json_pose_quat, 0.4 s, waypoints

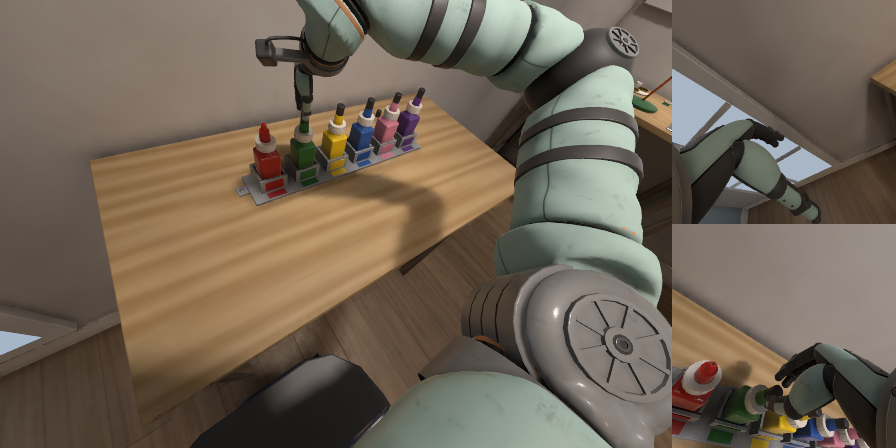R 566 -250 159, 0 0 -100, 94 -34 0, 22, tips 13 22 105, 18 56 105, 4 57 105. L 441 388 284, 0 0 -100, -95 -30 0, 81, tips 13 10 103, 18 -89 104, 3 -90 105. Base. Camera 216 -46 406, 38 -41 -83, -53 -83 17
{"right": {"position": [0.566, -0.250, 0.159], "rotation": [0.001, -0.818, -0.575, 0.001], "gripper": 0.022, "thumb": [0.013, 0.022, 0.105], "index": [0.018, 0.056, 0.105], "middle": [0.004, 0.057, 0.105]}, "left": {"position": [0.441, 0.388, 0.284], "rotation": [0.000, 0.806, -0.592, 0.000], "gripper": 0.081, "thumb": [0.013, 0.010, 0.103], "index": [0.018, -0.089, 0.104], "middle": [0.003, -0.090, 0.105]}, "base": [0.000, 0.000, 0.000]}

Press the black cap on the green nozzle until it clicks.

{"right": {"position": [0.573, -0.253, 0.176], "rotation": [0.001, -0.818, -0.575, -0.002], "gripper": 0.024, "thumb": [0.012, 0.021, 0.105], "index": [0.018, 0.057, 0.105]}}
